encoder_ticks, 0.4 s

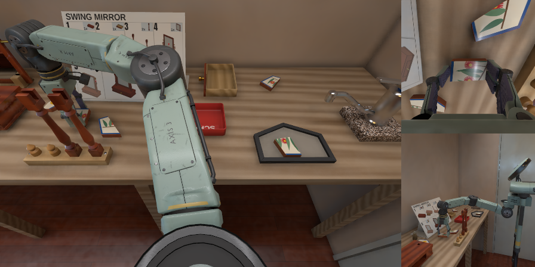R joints -7 106 -96 65 -73 91 152, 711 409 36, 0 0 -100, -99 -16 0, 74. Torso joints 609. Base. Head 0 49. Camera 235 0 476, 66 0 -75, 0 -100 0
1967,3257,951,2790,1223,3085,3780,74,609,0,0,2048,2047,2602

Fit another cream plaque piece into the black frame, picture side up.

2032,3298,996,2849,1247,3121,3662,65,609,0,0,2048,2047,2602
